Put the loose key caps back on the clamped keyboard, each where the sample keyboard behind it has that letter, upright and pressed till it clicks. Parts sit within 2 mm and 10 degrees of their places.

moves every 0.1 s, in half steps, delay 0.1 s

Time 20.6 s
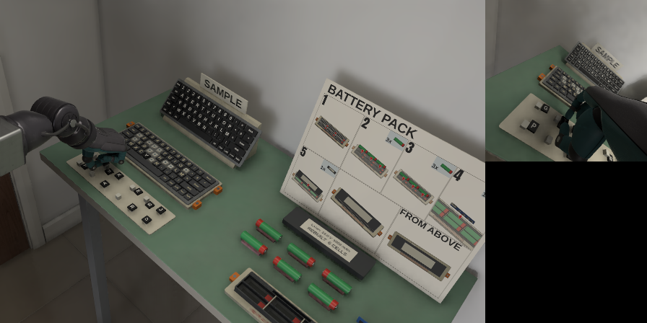C542 R444699459498600500568502573000t518535604i519559604m507533578r492529570l483531562e415645413

R581498552504500501500r500500498
R581502552506500502500
R581506552505502504500
R571508546
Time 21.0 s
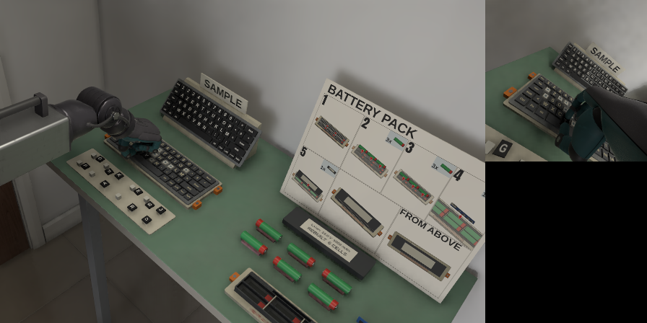C542 R461699471495600502568502573000t518535604i519559604m507533576r492529569l483531561e431645425

R555508536504500501500
R534506523
hold
R504500499
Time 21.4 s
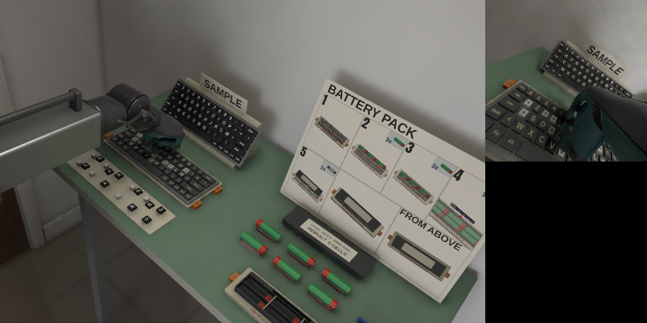C542 R471701478494600504568502573000t518535604i519559604m507533576r492529569l483531561e443646433

hold
hold
R500506500
R501512498
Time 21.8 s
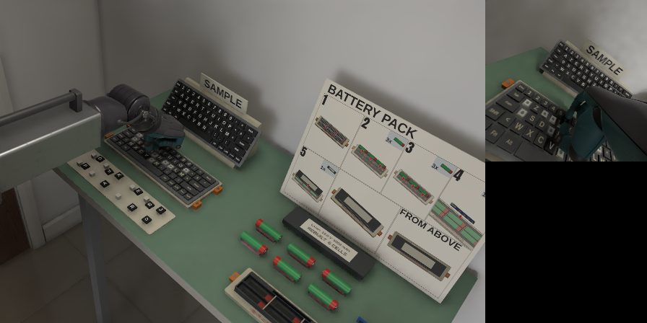C542 R471701478494600504568501573000t518535604i519559604m507533576r492529569l483531561e443647433

R501512498
hold
hold
R503500499t499501499m500500499
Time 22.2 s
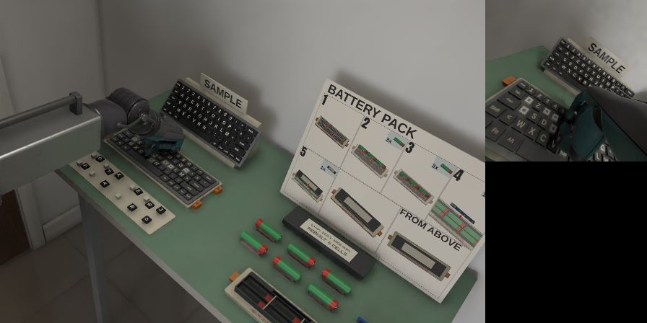C542 R471703477494600504568501573000t518535604i519559604m507533576r492529569l483531561e443648432

Rt500501499i500498499
Rt500500499i500501500m500500501r500500501
Rt500499500m500500501r500499500
Rr500500499
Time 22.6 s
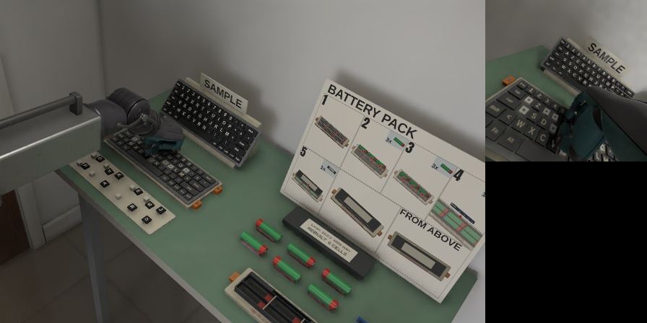C542 R471703477494600504568501573000t518535604i519559604m507533576r492529570l483531561e443648432

Rt500498500i500502500r500500499
Rt500496500i499505501m500501504r500501503l500500502
Rt500497500m499502507l499501504
Rm499502508l500501505
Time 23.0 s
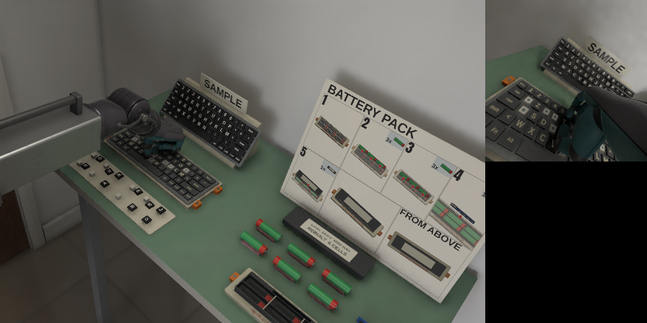C542 R471703477494600504568501573002t518532604i519563605m507533579r492529571l483531562e443648432

Rm500501504r499502505l500501506
Rm500501503r499501503l500501502
R501498498494500504500r499501503l500501502
R499492497488500511500l500500502
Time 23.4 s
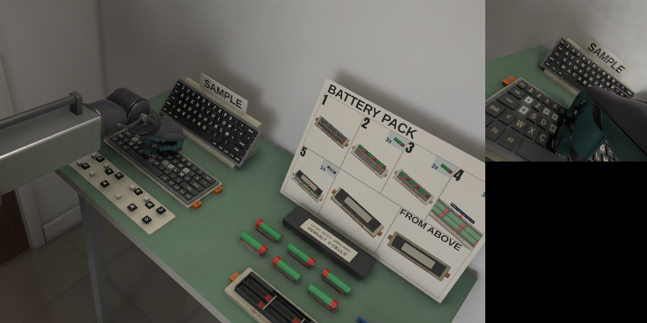C542 R471703477494600503568502573004t518531604i518565605m506535585r491531576l482532567e443648432

R496488494485498514500l500500502
R491490490486498514500m500501501l500500502
R493500491490500509500
R498514495
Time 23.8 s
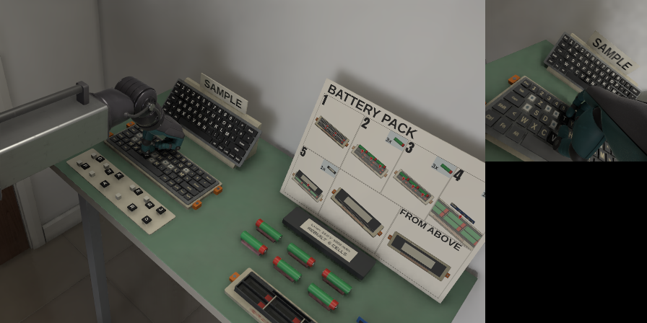C542 R469701475485599493567515573005t518531604i518565605m506536586r491531578l482532569e446644436

R500516500499500502500l500501501
R500510500r501500500
Rt499500500r501500500
Rr500501500
Ri499501502r499500500
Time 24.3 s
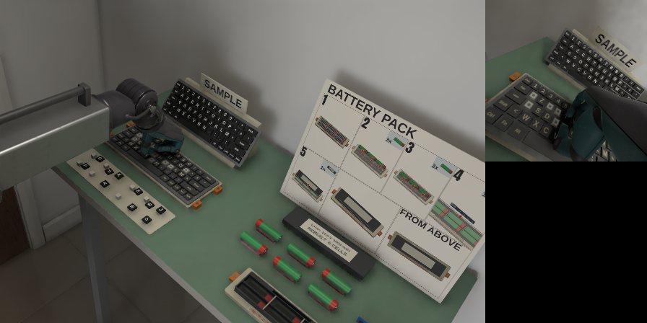C542 R469703475484598493567516573005t518531604i518564604m506536586r492531578l481533570e447645436

R500494500
R501478498
R499474485501500498500
R496482463501500496500
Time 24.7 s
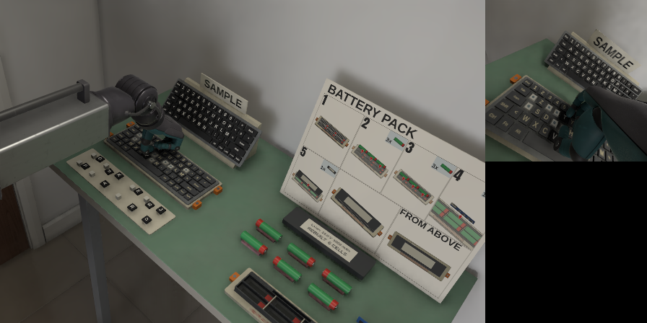C542 R469700475484598492567516573005t517531604i518565605m506536586r491531578l481533570e446643436

R491490440500500494500
R489494418501502492500
R488502407501502490500
R489510405501502490500
